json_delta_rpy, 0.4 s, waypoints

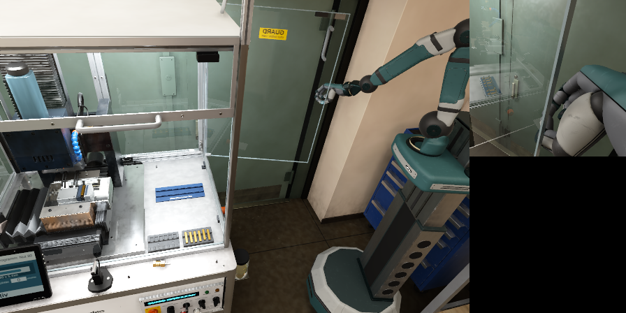R 471 -255 1321, 57 7 -82, 38 -91 19, 0, tips 17 40 106, 19 51 107, 6 44 70. Base. Camera 892 1016 1958, -4 -79 -62, -100 -1 7

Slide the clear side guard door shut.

{"arm": {"position": {"x": 9.2, "y": 80.1, "z": 0.0}, "rotation": {"roll": 0.9, "pitch": 0.8, "yaw": 8.7}, "grip": 0.01, "thumb": {"thumb_x": 0.4, "thumb_y": 1.9, "thumb_z": -1.0}, "index": {"index_x": -0.1, "index_y": -2.1, "index_z": -1.2}, "middle": {"middle_x": 0.0, "middle_y": -0.1, "middle_z": -1.3}}, "base": {"forward": -0.7, "left": 0.0, "turn_left": 0.0}}
